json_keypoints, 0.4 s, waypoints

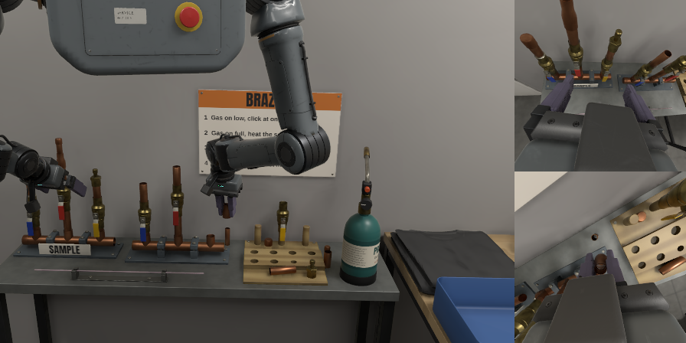R 358 -275 892, 21 -16 -97, -63 -78 0, 24. L 375 171 1006, 67 -42 -62, -53 -85 0, 94. Base. Camera -934 153 1472, 88 -36 -32, -37 -93 3
{"right": {"points": [332.9, -255.1, 1007.7, 371.5, -257.4, 892.0, 343.6, -291.8, 891.8]}, "left": {"points": [294.8, 221.4, 1080.2, 344.4, 123.0, 1006.0, 404.9, 219.6, 1006.0]}, "base": [0.0, 0.0, 0.000]}

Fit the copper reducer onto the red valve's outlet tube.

{"right": {"points": [336.9, -214.8, 1141.8, 369.4, -218.9, 1026.0, 360.9, -237.0, 1026.0]}, "left": {"points": [295.0, 221.5, 1080.4, 344.7, 123.2, 1006.2, 405.2, 219.8, 1006.3]}}
